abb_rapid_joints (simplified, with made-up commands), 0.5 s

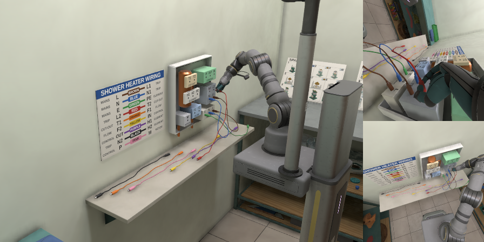R joints 28 45 -22 61 -121 -95 23, 524 -216 264, 49 6 -87, -11 99 0, 2, tips 16 28 91, 15 47 92, 5 37 52. Torso joints 589. Base. Camera -510 1363 835, 59 -72 -37, -77 -63 1
MoveAbsJ [27.9,45.2,-21.9,60.7,-121.4,-94.8,22.9], v10, fine, tool0;
g_MoveTo 2.0;
Set_thumb [16.5,27.9,90.5];
Set_index [15.4,47.5,91.7];
Set_middle [5.1,37.5,52.4];
Set_torso [589.3];
Set_base [0.0,0.0,0.0];

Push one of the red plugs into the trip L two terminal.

MoveAbsJ [28.2,48.3,-21.4,55.2,-120.5,-95.6,25.3], v50, fine, tool0;
g_MoveTo 0.0;
Set_thumb [16.9,33.6,88.1];
Set_index [16.5,42.1,88.9];
Set_middle [5.1,37.5,52.3];
Set_base [0.1,0.2,0.0];
